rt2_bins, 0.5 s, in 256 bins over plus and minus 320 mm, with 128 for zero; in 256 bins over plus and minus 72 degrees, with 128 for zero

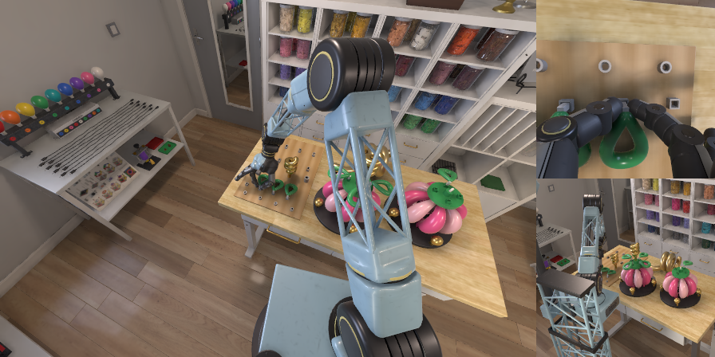R 564 388 46, -26 16 -95, 21 97 11, 3, tips 0 -15 176, 30 110 168, 0 12 178, -30 110 168. Base. Camera 13 221 847, 59 14 -79, 22 -97 0

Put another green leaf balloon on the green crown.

0 125 115 158 128 128 94 255 128 128 128 128 124 130 128 128 128 128 125 130 128 128 128
